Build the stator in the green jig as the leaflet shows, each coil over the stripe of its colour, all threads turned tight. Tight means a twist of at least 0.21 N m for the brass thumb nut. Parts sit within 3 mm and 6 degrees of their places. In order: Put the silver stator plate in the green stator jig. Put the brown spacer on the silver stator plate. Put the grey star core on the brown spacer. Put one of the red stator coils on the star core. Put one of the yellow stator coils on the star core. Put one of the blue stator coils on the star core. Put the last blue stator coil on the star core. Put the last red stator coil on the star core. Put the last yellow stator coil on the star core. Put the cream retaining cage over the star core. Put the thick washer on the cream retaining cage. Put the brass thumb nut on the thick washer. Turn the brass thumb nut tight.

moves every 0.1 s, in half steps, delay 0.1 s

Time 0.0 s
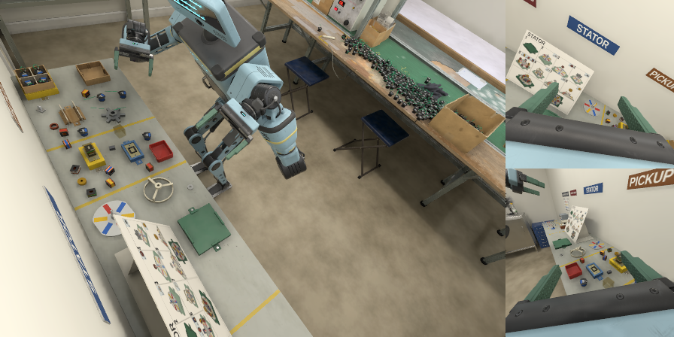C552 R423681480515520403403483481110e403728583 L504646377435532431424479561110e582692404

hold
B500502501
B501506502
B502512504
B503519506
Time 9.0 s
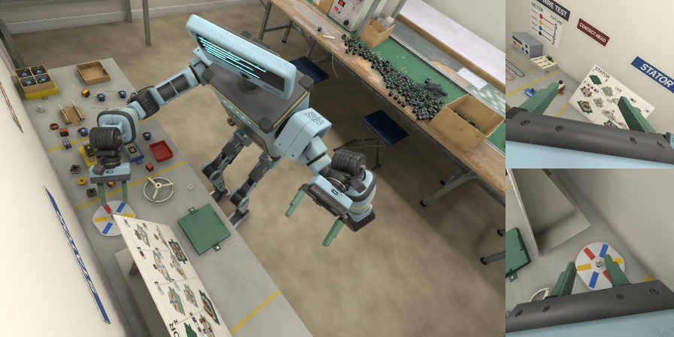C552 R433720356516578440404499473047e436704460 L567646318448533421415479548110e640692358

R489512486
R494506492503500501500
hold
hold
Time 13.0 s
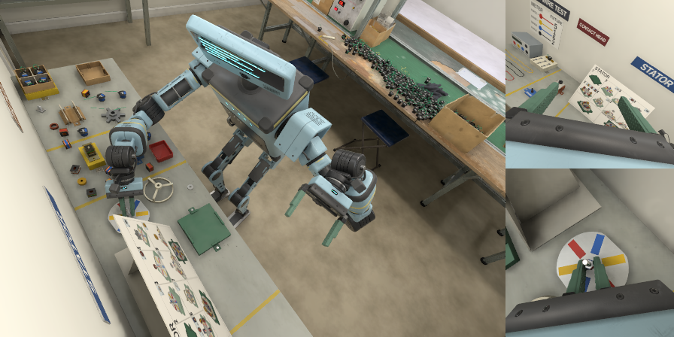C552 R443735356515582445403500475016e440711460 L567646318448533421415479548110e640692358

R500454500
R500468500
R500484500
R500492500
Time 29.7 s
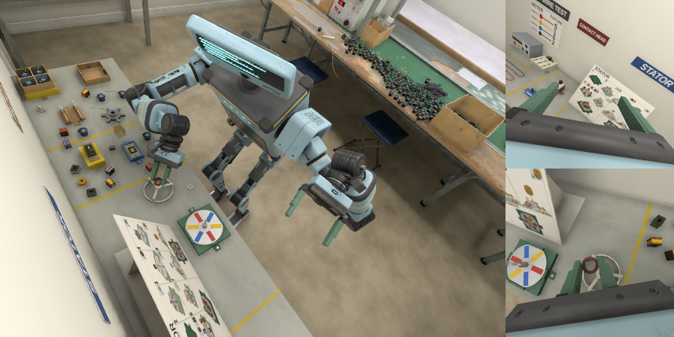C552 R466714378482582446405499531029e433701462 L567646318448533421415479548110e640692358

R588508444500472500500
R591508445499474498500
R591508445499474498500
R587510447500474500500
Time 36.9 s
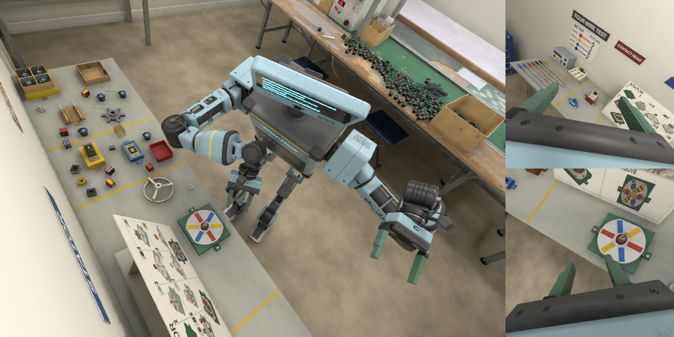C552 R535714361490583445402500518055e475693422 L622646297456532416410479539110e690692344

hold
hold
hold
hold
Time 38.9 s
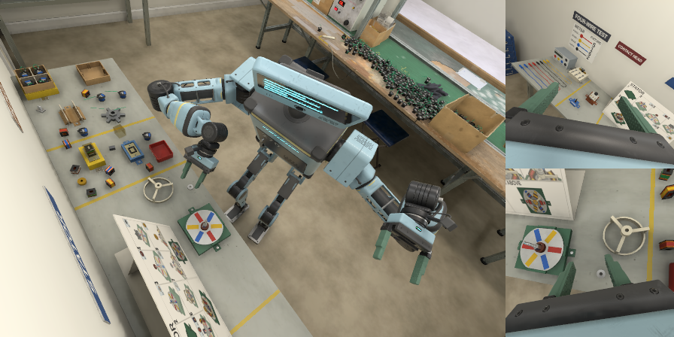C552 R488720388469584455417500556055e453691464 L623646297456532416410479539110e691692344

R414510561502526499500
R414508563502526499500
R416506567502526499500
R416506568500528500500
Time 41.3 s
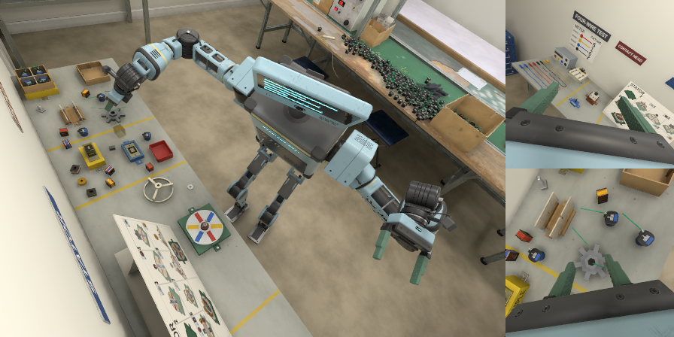C552 R397724475452587512525500597055e468671531 L623646297456532416410479539110e691692344

R500500500
hold
hold
hold
R497510499502500499493
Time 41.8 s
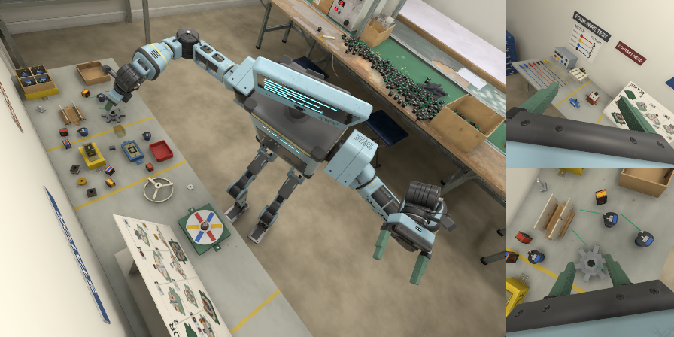C552 R397724475451586513526500597055e468671531 L623646297456532416410479539110e691692344

R497520499501500497488
R497534499
R497542497
R497542499
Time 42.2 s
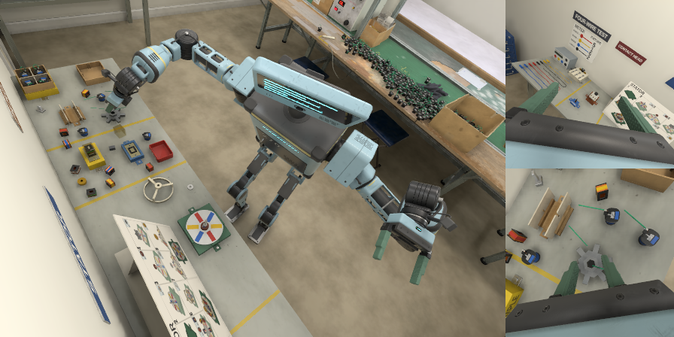C552 R396730475452587513526499597043e467672530 L623646297456532416410479539110e691692344

R500536500
R500522500
R500510500
hold
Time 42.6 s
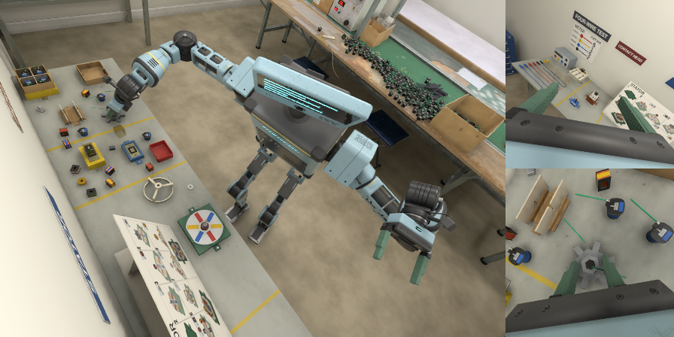C552 R396736475452587513526500597043e466673529 L623646297456532416410479539110e691692344

hold
R500500500500500500460
R500500500500500500460
R500500500500500500460
R500500500500500500470
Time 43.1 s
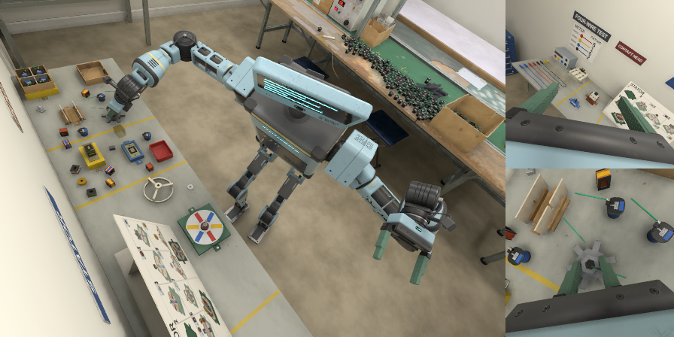C552 R396737475452587513526500597030e466673529 L623646297456532416410479539110e691692344

R500498500
R500488500
R500476500
R500458500
R500446500
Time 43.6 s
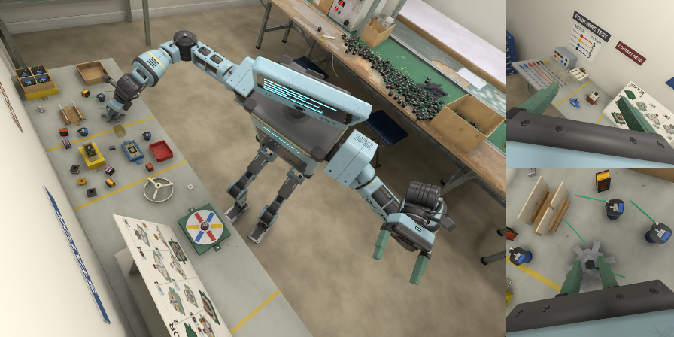C552 R396735475453587513526499597030e466673529 L623646297456533416410479539110e691692344

R500452500
R500468500
R500482500
hold
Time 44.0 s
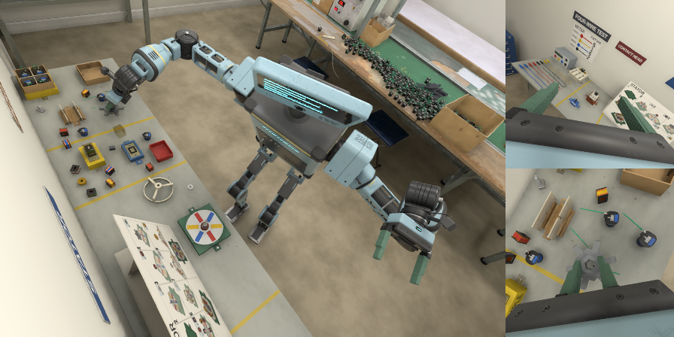C552 R396726475453587513526499597030e467672530 L623646297456532416410479539110e691692344

R502496499
hold
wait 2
R504490494501498502500
R514480484501494502500
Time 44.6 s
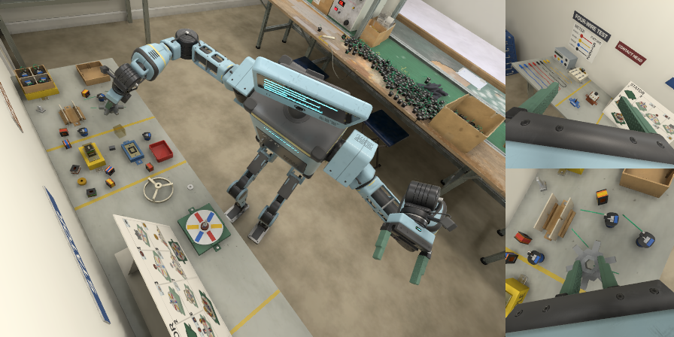C552 R396725475452587513526500597030e467672530 L623646297456532416410479539110e691692344

R531474468500488500500
R546472451500482500500
R559474438500476500500
R566476429500474500500
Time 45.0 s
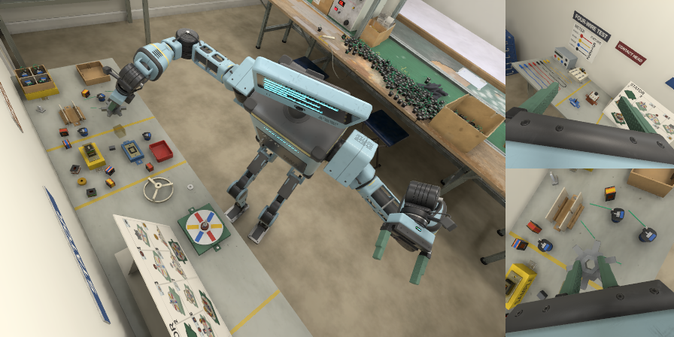C552 R402720468451587509517499599030e467671530 L623646297456532416410479539110e691692344

R569478426500472500500
R569478426500472500500
R570478428500472500500
R569478426500470500500
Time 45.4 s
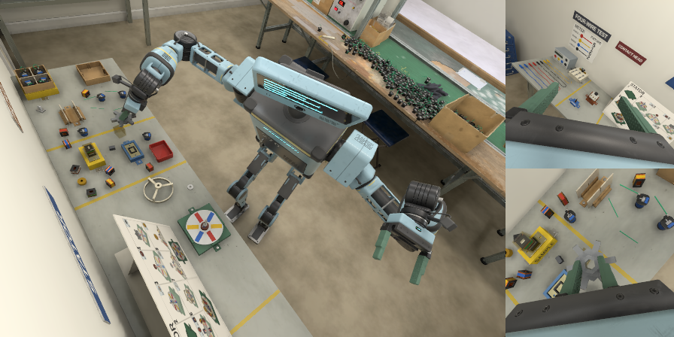C552 R417716452450587499496499600030e465673527 L623646297456533416410479539110e691692344

R569478426500468500500
R569478426499468498500e474516458
R569478426499466498500e475512449
R567476427498466501500e477512447
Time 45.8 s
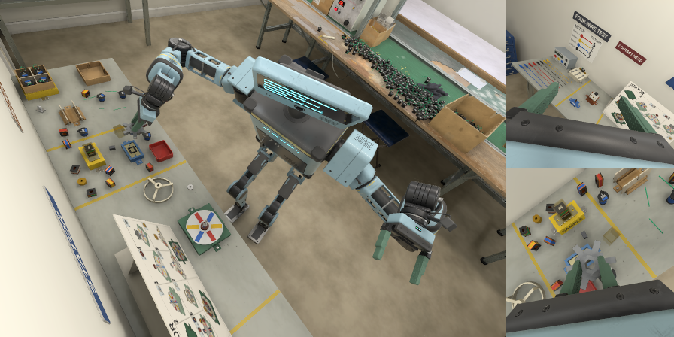C552 R432711435453587487472499596030e460677518 L623646297456533416410479539110e691692344

R569476426498464501500e477510442
R570474428500464500500
R570474428500462500500
R569474426500462500500
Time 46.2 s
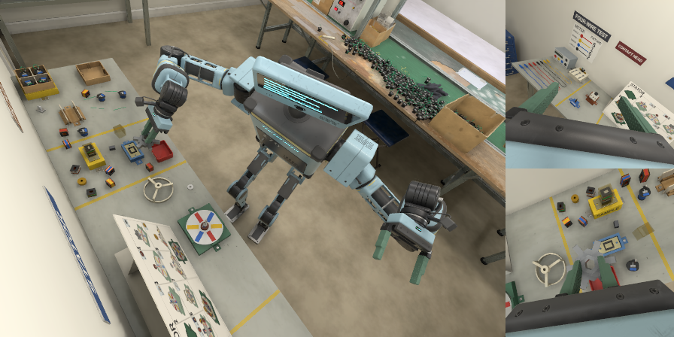C552 R447706419458587475448499585030e454679505 L623646297456532416410479539110e691692344

R569476426498462501500
R569480426498460501500
R569486426500460500500e492504424
R569492426500462500500e497502420
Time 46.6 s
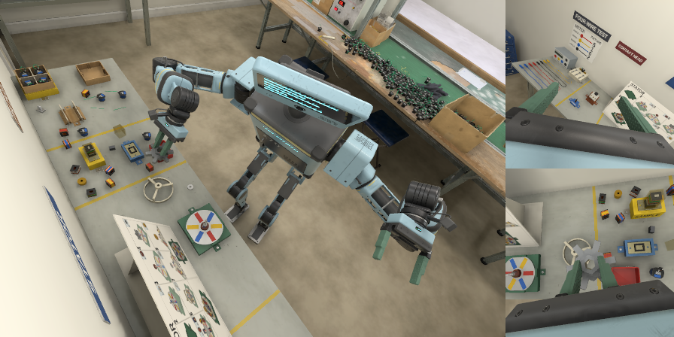C552 R462701402467587463425499566030e451682488 L623646297456533416410479539110e691692344

R571500426500462500500e501508421
R571506426498462501500e506512423
R569512426498462501500e510510428
R568514429500462500500
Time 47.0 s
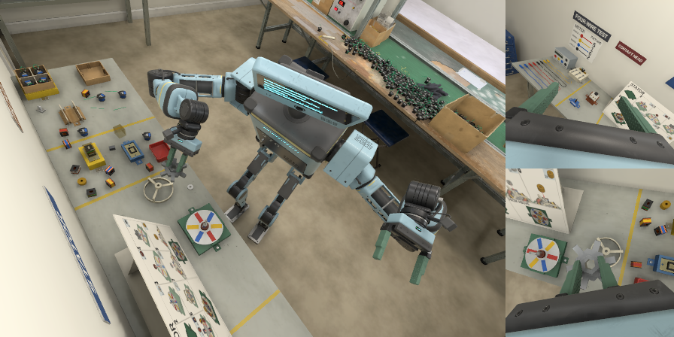C552 R478702386479587455409499541030e451683470 L623646297456533416410479539110e691692344

R570520428499464498500
R570524428499464498500
R566526429500466500500
R564528430498468501500
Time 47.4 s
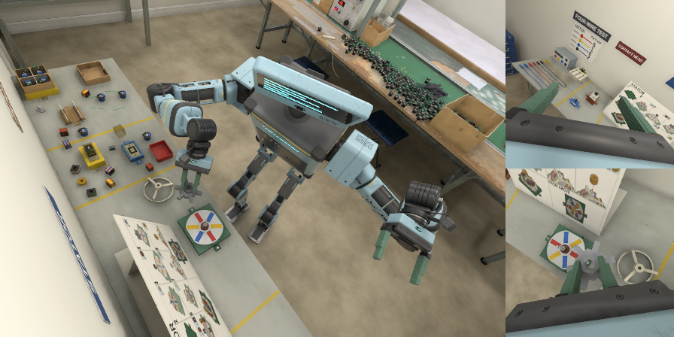C552 R493706369493587451401500514030e455687454 L623646297456533416410479539110e691692344

R557528439498472501500
R548524451498476501500
R534518464500482500500
R523512475499486498500
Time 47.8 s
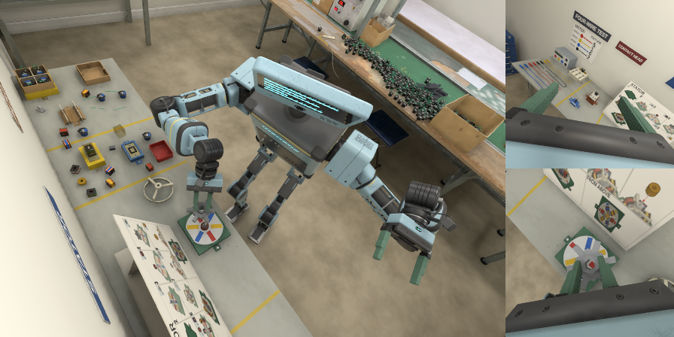C552 R505713355503587451400499492030e461691441 L623646297456533416410479539110e691692344

R514506484499492498500
R508504493500496500500
R503500497
hold
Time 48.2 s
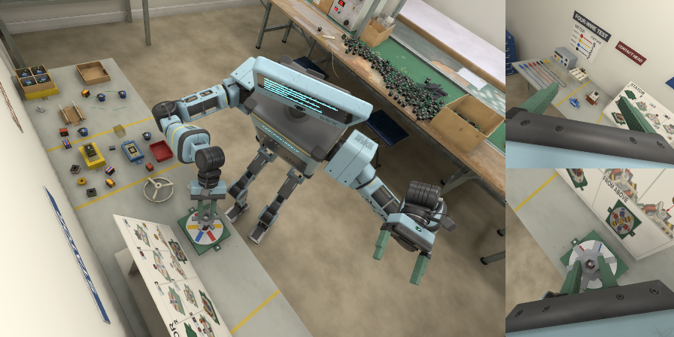C552 R509715351507587451401500484030e463692438 L623646297456533416410479539110e691692344

hold
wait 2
R503502501498504501500
R503510503498506501500
R503524503
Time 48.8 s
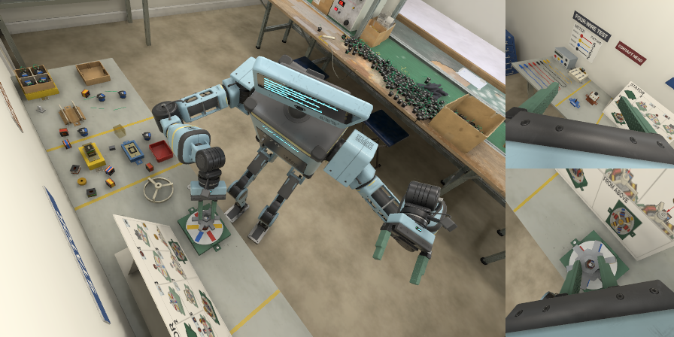C552 R509715351507587451401499486030e463692438 L623646297456532416410479539110e691692344

R501534502e498512507
R500538500
R500534500
R503528501
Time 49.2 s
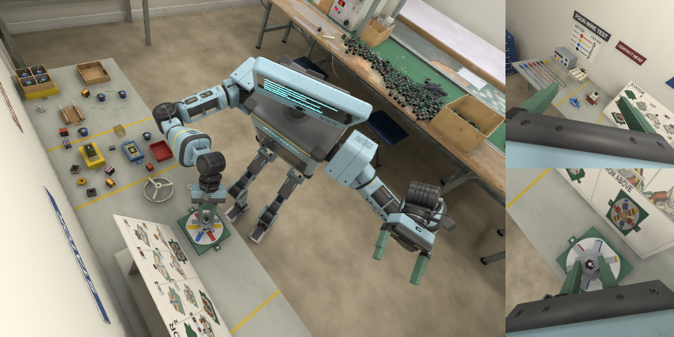C552 R509723351506587451401499487030e463695439 L623646297456533416410479539110e691692344

R501524502
R500518500500498500500
R500514500500496500500
R500508500
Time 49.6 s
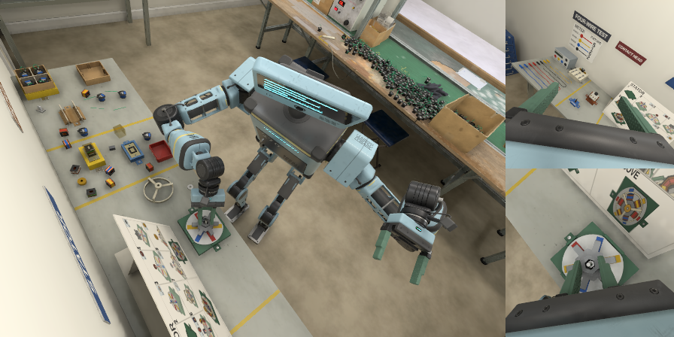C552 R509729351506587451401499486030e464698440 L623646297456532416410479539110e691692344

R500502500500498500500
hold
hold
hold
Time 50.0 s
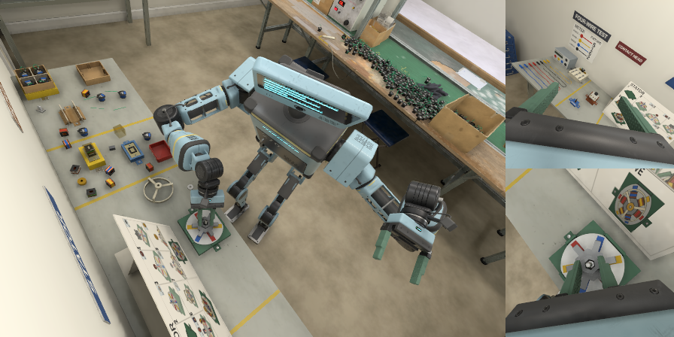C552 R509730351507587451401499485030e464699440 L623646297456532416410479539110e691692344

R500502500500500500510
R500502500500500500509
hold
hold
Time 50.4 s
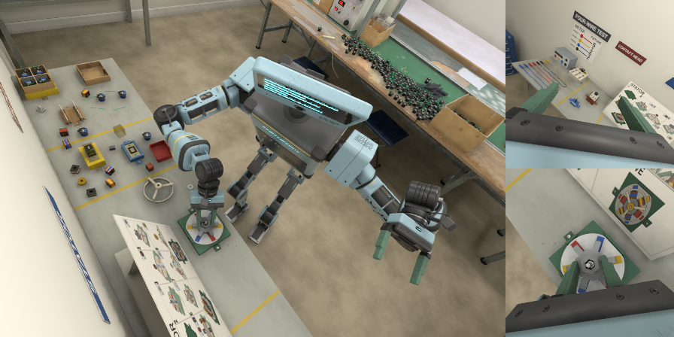C552 R509730351507587451401499485039e464699440 L623646297456532416410479539110e691692344

R501494502
R501482502
R497460503
R494438506500502500500
R474436522500510500500
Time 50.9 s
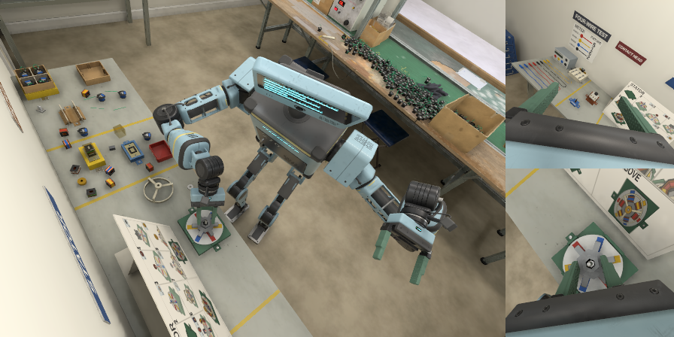C552 R509726352507587451401499485039e463697440 L623646297456532416410479539110e691692344

R447454547500520500500
R426478567502526499500
R422494573502530499500
R421502571502532499500e469492586
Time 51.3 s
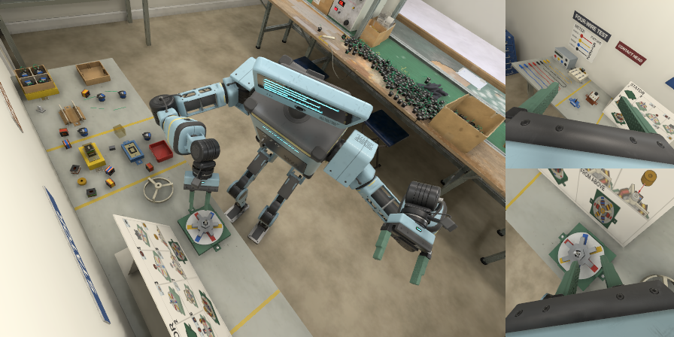C552 R499715361501587451400499498039e458692449 L623646297456532416410479539110e691692344

R421506571502532499500e474492588
R421508571502532499500e480494586
R421510571502534499500e486496586
R421510569502536499500e491492582
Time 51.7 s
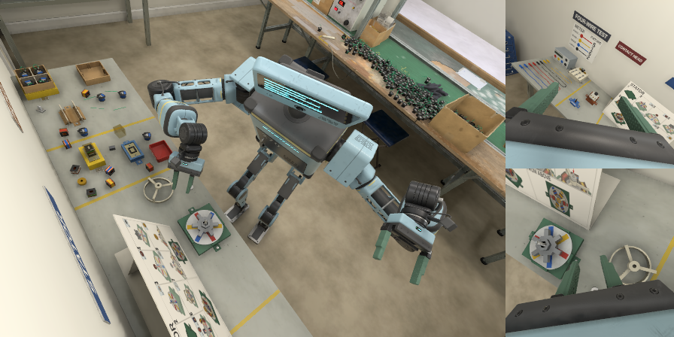C552 R482716377489587452403500522039e452691468 L623646297456532416410479539110e691692344

R421514569502536499500e496490582
R423520568502536499505e501492580
R422524566500536500500e506492576
R427528563502534499508e507490568
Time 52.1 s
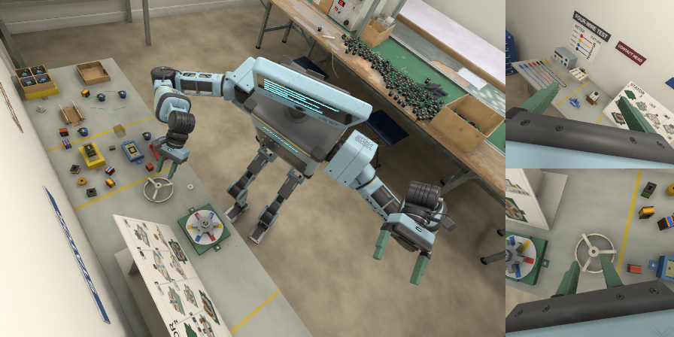C552 R464719393477588458412501548040e452689487 L623646297456532416410479539110e691692344

R437526555502530499500
R449522546502526499500
R463518533500518500500
R476512521501512502500
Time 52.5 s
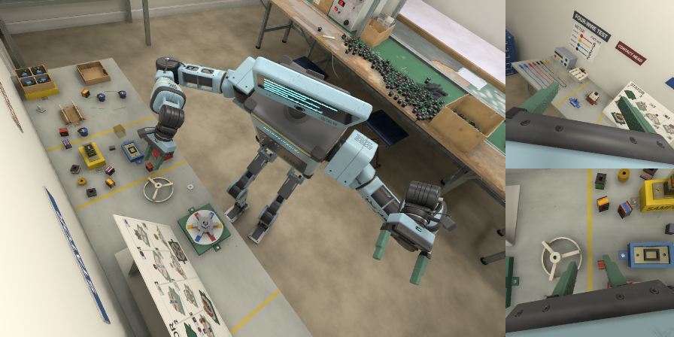C552 R450725405469588465426501567048e454687500 L623646297456532416410479539110e691692344

R487508511
R493504505500502500503
hold
hold
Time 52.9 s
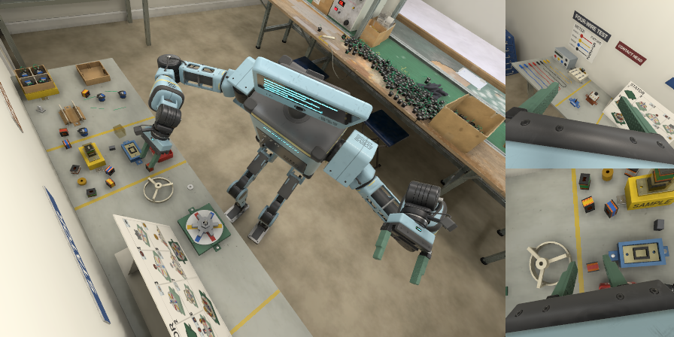C552 R447727409466588467430500571050e454687503 L623646297456532416410479539110e691692344

hold
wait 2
R500508500500500500491
R502518499502500499485
R502532499
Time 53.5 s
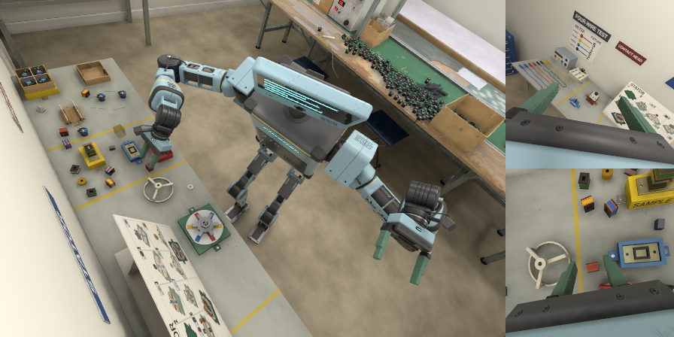C552 R447728409467588467430500571041e454687503 L623646297456532416410479539110e691692344

R500540500
R501538502500502500500
R500530500
R500520500
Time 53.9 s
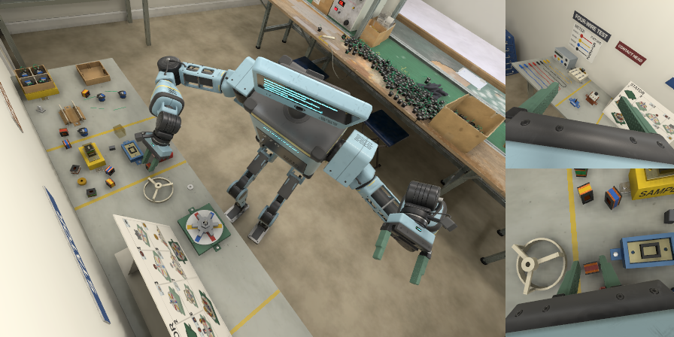C552 R447736409467589468430500572036e455689503 L623646297456532416410479539110e691692344

R500510500
hold
R500500500
R500500500500500500465
hold
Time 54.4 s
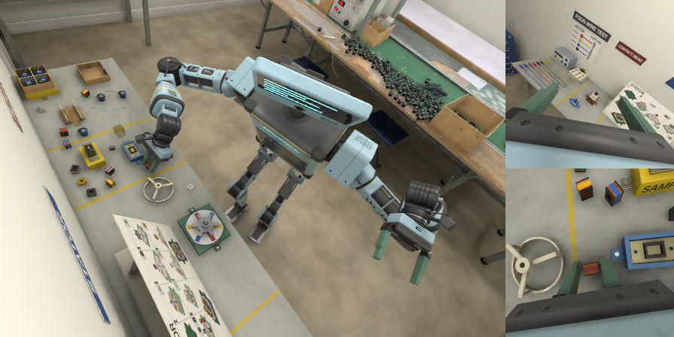C552 R447738409466589468431500572036e455690503 L623646297456532416410479539110e691692344

hold
hold
R500498500
R500488500
R500476500
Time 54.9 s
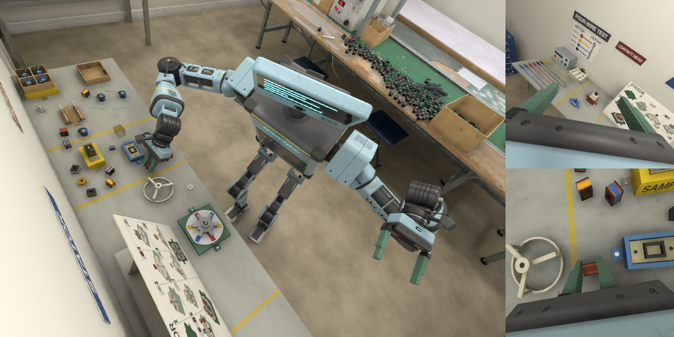C552 R447738409466589468431500572025e455690502 L623646297456532416410479539110e691692344

R500462500
R501452502
R500458500
R500472500
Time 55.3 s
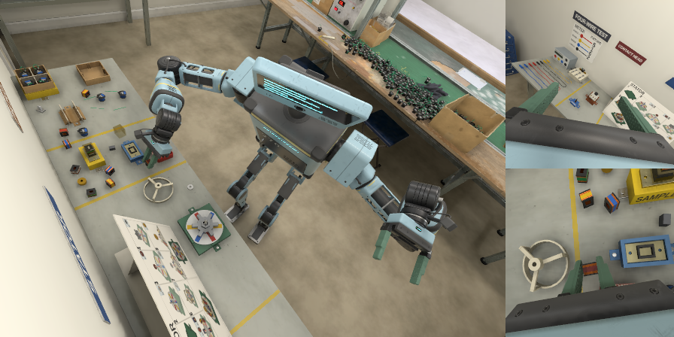C552 R447732409466588468431500572025e454688502 L623646297456532416410479539110e691692344

R500484500
R500494500
R500498500
hold
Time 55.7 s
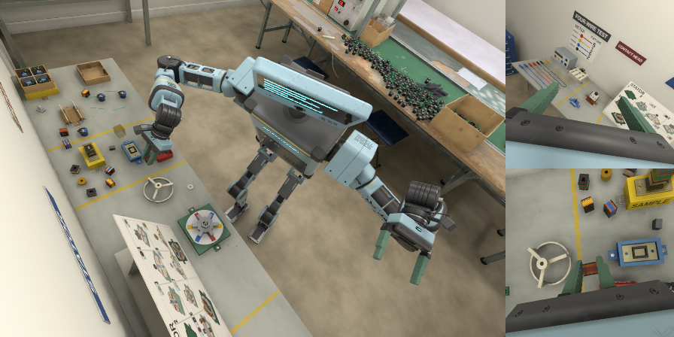C552 R447726409466589468431500572025e454687502 L623646297456532416410479539110e691692344

hold
hold
R502490495500496500500
R509480484500492500500e495492487
R521470463499482503500
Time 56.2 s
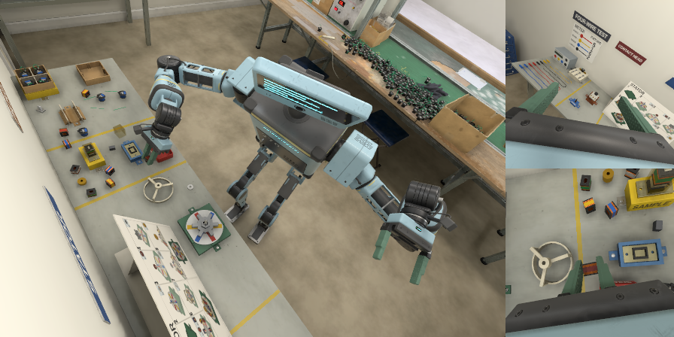C552 R447724408467589467429500570025e454687502 L623646297456532416410479539110e691692344

R533466439499470503500
R544470422498462501500
R551474411496460501500
R552478409498460501500
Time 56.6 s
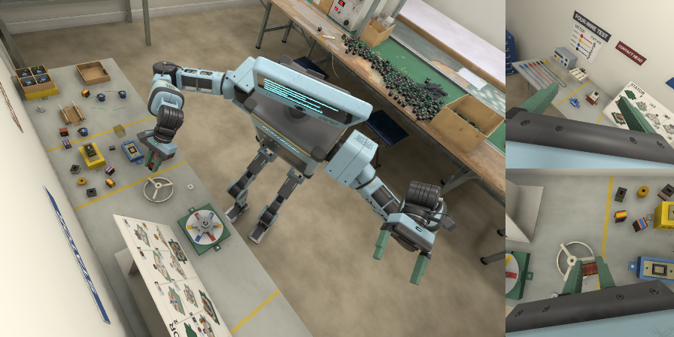C552 R455718394475588459415500552025e452688491 L623646297456533416410479539110e691692344

R554482408498460501500
R554486408500460500500e505500413
R554488408500460500500e509496412
R554490408500462500500e515498412
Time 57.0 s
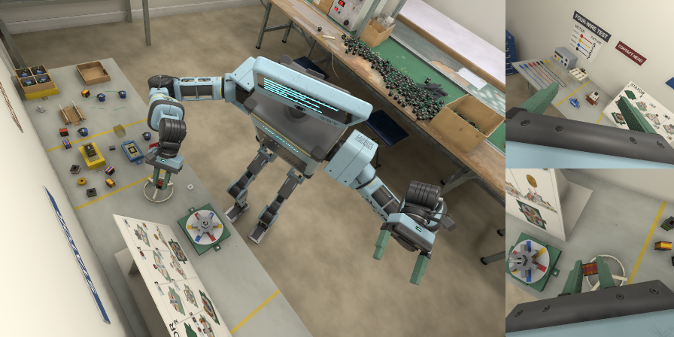C552 R467714373488588453403499523025e452689471 L623646297456532416410479539110e691692344

R557492409500462500500
R562494412500462500500
R566500419500460500500
R577508430500456500500
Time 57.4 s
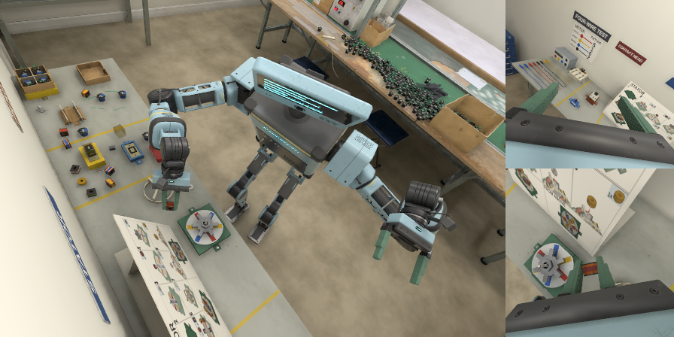C552 R480713353503588453400500494025e456689451 L623646297456533416410479539110e691692344

R588514443500454500500
R595520462500454500500
R596524476500454500500
R588526492500460500500
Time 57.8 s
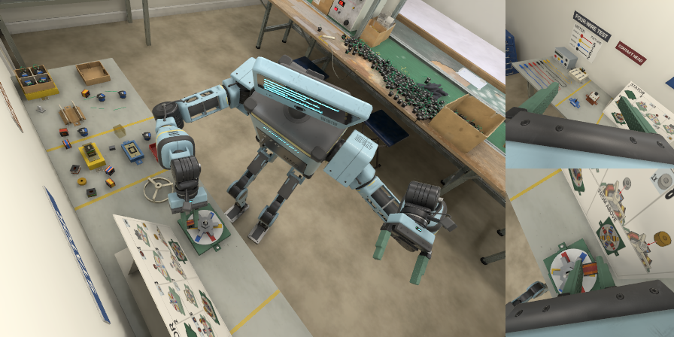C552 R499717342519588457409500459025e464690436 L623646297456533416410479539110e691692344

R577526502500466500500
R560522506500474500500
R541516507500484500500
R525508504500490500500
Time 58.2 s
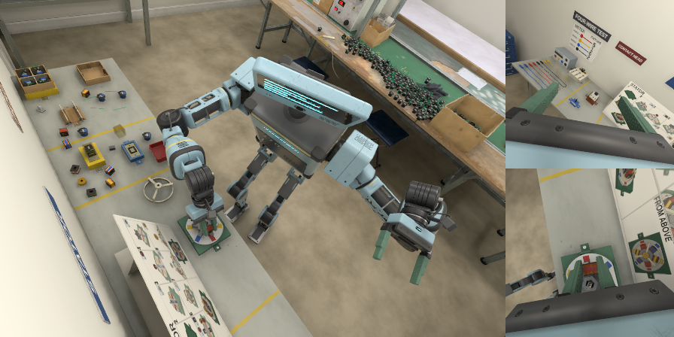C552 R515722341528589463421499439025e469694430 L623646297456533416410479539110e691692344

R514504503
hold
hold
hold
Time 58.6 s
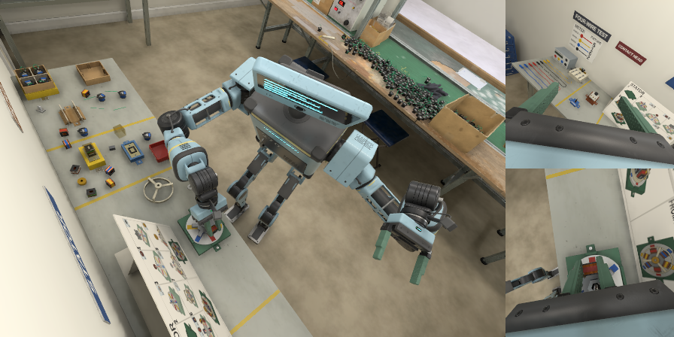C552 R517723342529589464422499437025e470694429 L623646297456532416410479539110e691692344

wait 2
R505502492
R512508485
R515522482502498499500
R513534483
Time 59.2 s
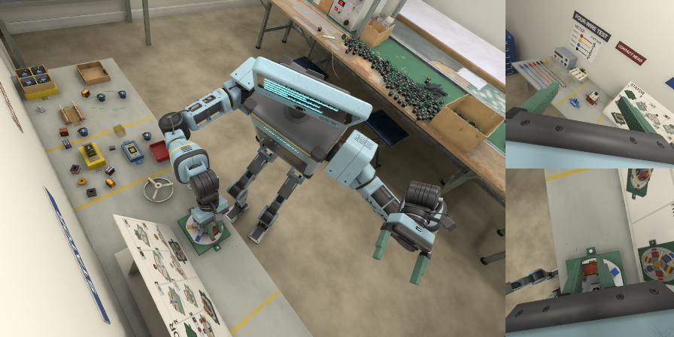C552 R519724340529589464423500437025e471695427 L623646297456532416410479539110e691692344

R509538490
R503532497
R500520500
R498510501
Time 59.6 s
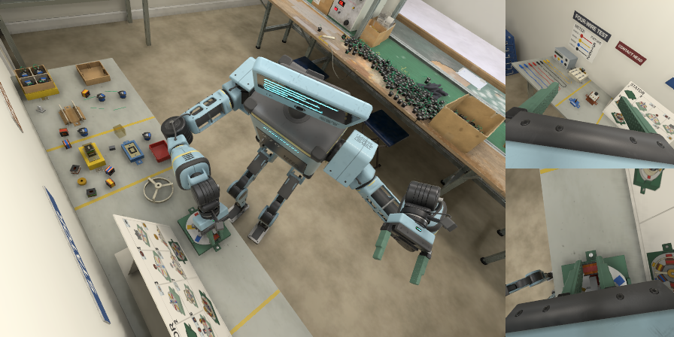C552 R521732338530589465423500436025e474698426 L623646297456532416410479539110e691692344

R495504504
R493502509
R488500515
R487498517
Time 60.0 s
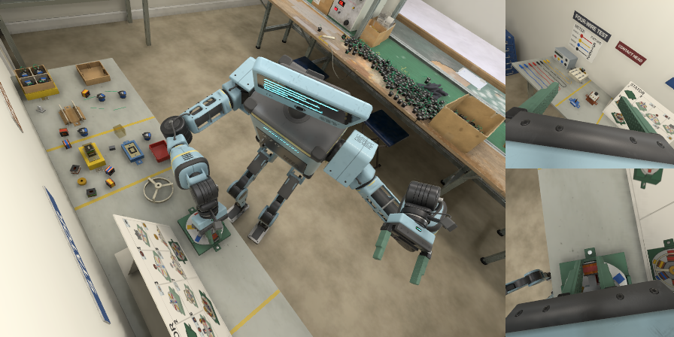C552 R519733339529589465423500436025e473699427 L623646297456532416410479539110e691692344

R486498516
R488500515
R493500509
R495500504
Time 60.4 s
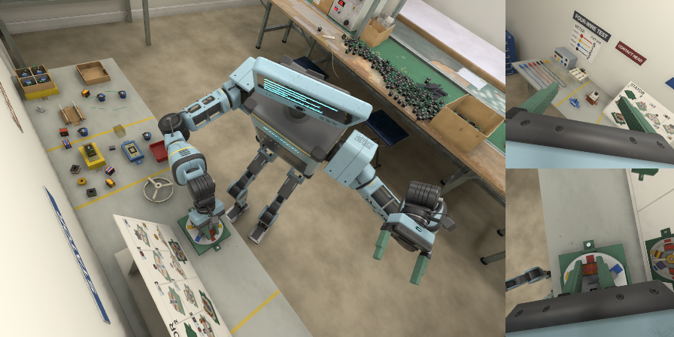C552 R517733343529589465423500436025e470699431 L623646297456532416410479539110e691692344

R499500503
hold
hold
R500500500500500500510
R500500500500500500504
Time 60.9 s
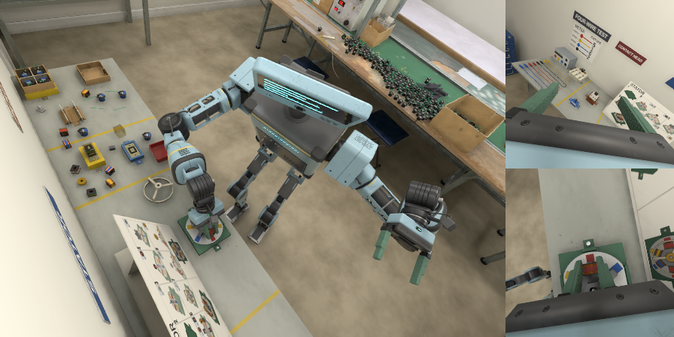C552 R517733343530589464423500436025e470699431 L623646297456532416410479539110e691692344

R500498500
R500488500
R500474500
R496454501500504500500
